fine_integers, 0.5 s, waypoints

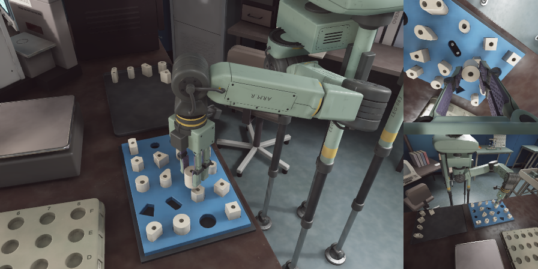R 607 274 99, 0 -1 -100, -51 86 -1, 35. Base. Camera 753 801 659, -23 -73 -64, -95 31 0
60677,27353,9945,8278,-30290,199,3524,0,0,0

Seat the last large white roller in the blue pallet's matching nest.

59833,35771,8566,8176,-30340,187,2795,1,-10,0
